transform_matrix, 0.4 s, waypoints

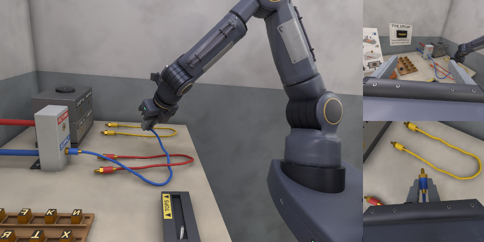R 519 -363 71, 33 -49 -81, -83 -55 -1, 16. L 331 202 323, 80 -60 -7, -59 -80 9, 110. Base. Camera 527 352 348, -16 -93 -33, -99 13 10
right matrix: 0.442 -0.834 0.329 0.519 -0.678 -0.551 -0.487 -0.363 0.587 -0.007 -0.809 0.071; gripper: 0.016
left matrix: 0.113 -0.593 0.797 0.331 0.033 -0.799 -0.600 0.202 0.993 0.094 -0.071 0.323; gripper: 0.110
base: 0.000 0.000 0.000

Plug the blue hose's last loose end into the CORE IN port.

right matrix: 0.675 -0.520 0.523 0.592 -0.418 -0.854 -0.310 -0.370 0.608 -0.009 -0.794 0.071; gripper: 0.000
left matrix: 0.112 -0.593 0.797 0.331 0.033 -0.800 -0.600 0.202 0.993 0.093 -0.070 0.323
